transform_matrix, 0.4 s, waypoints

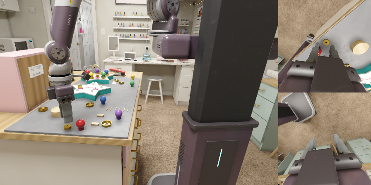R 348 -257 179, 0 0 -100, 98 -22 0, 63. L -119 552 66, 0 0 -100, 86 50 0, 37. Base. Camera -646 351 348, 93 -10 -35, -10 -100 2
right matrix: 0.220 0.975 0.000 0.348 0.975 -0.220 -0.002 -0.257 -0.002 0.000 -1.000 0.179; gripper: 0.063
left matrix: -0.503 0.865 0.003 -0.119 0.865 0.503 0.001 0.552 -0.001 0.003 -1.000 0.066; gripper: 0.037
base: 0.000 0.000 0.000

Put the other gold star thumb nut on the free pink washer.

right matrix: 0.220 0.975 -0.002 0.348 0.975 -0.220 -0.003 -0.257 -0.003 -0.001 -1.000 0.179
left matrix: -0.487 0.873 0.003 -0.115 0.873 0.487 0.000 0.556 -0.001 0.003 -1.000 0.023
